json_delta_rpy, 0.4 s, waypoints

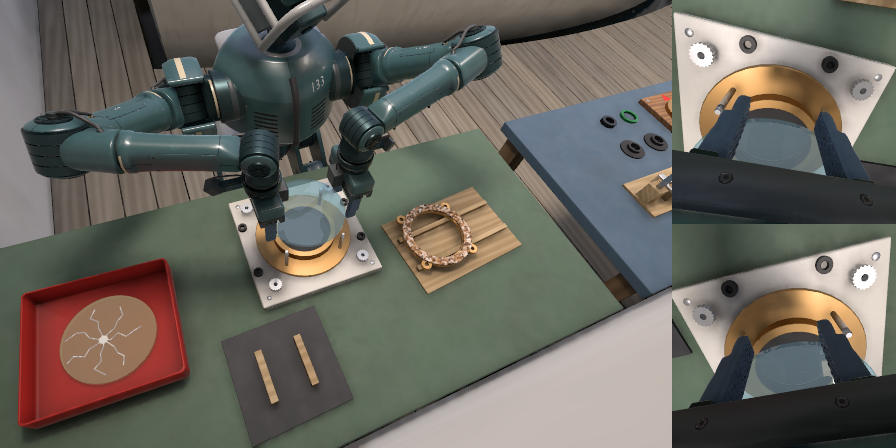R 364 -142 969, -2 1 -100, -100 0 2, 60. L 365 36 968, 0 -1 -100, 100 0 0, 60. Base. Camera 787 -248 1652, -45 30 -84, 39 91 11

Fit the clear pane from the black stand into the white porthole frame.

{"right": {"position": {"x": -0.1, "y": 10.3, "z": -36.9}, "rotation": {"roll": 2.2, "pitch": -0.4, "yaw": -0.2}, "grip": 0.54}, "left": {"position": {"x": -1.3, "y": -10.7, "z": -36.6}, "rotation": {"roll": -2.3, "pitch": 0.0, "yaw": -0.4}}, "base": {"forward": 0.0, "left": 0.1, "turn_left": 0.0}}
